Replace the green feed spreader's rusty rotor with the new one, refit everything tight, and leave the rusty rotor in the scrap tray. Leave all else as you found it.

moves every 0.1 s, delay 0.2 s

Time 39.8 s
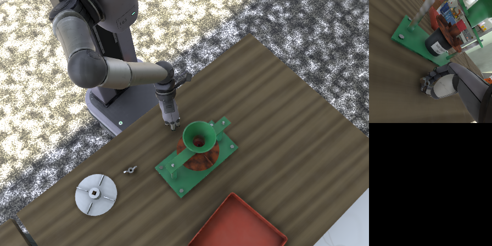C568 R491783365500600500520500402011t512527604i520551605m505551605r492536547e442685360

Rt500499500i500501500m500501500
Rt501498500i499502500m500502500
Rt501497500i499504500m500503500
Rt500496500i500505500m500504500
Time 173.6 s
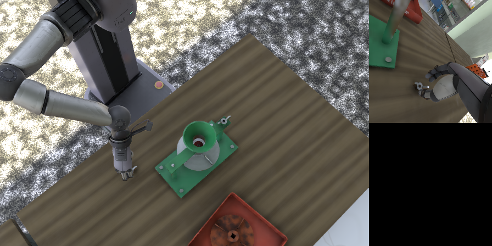C568 R457775323500600500499500400029t512519605i520560605m505560606r492534555e390695356

hold
hold
R501499501
hold
R501499500
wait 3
R501508501500498500500
R501515501499495500500
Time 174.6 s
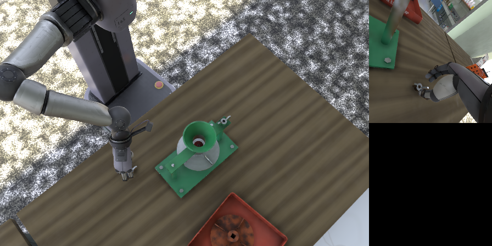C568 R457775322500600500499500400029t512519605i520560605m505560606r492534555e390696356

R500520501
R500519501500497500500
R500513501
hold
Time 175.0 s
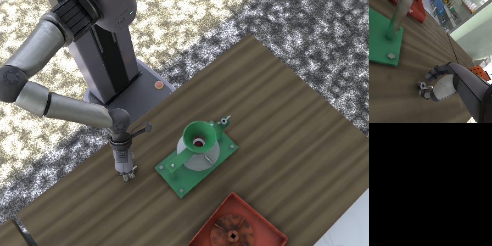C568 R457780322500600500503500400029t512519605i520560605m505560606r492534555e391697355

hold
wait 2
Rt500506500i500492500m500494500
Ri500489500
Rt500506500i500495500m500494500
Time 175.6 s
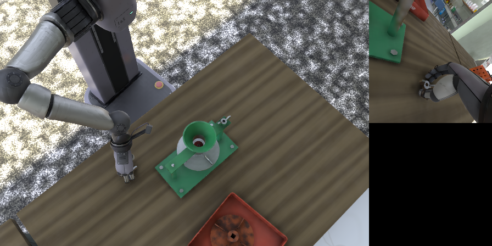C568 R457782322500600500504500400029t512519605i520560605m505560606r492534555e392697355

Rt500505500i500495500m500494500
Rt500505500
Rt500504499m500498499
Rt501508497i499496498m500497497r500500498
